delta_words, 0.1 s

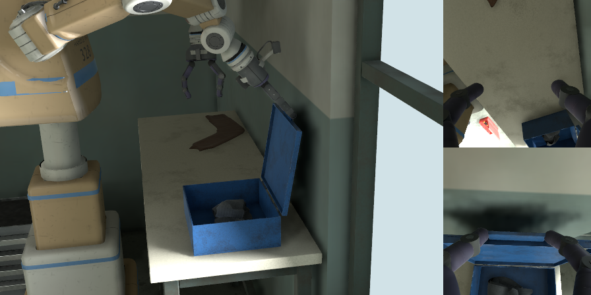R 132 405 1362, 63 77 10, 15 0 -99, 64, tips 0 -41 146, 0 40 146. L -74 478 1804, 3 99 -17, 98 -6 -19, 80, tips 0 48 146, 0 -48 147. Base. Camera 700, -1 34 94, 100 4 0

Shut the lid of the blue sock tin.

R away 1 close 15t500515498i500478496 L right 0 open 1t500499500i500500500 B500500500
